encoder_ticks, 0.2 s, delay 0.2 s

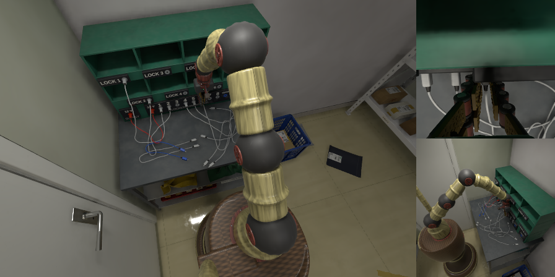R joints -2 47 -7 97 0 33 1, 736 21 895, 16 1 -99, 1 -100 0, 12. Torso joints 219. Base. Camera 46 175 1694, 48 -13 -87, -26 -97 0
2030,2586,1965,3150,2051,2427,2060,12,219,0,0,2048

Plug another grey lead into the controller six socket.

2030,2586,1965,3149,2051,2430,2060,24,219,0,0,2048
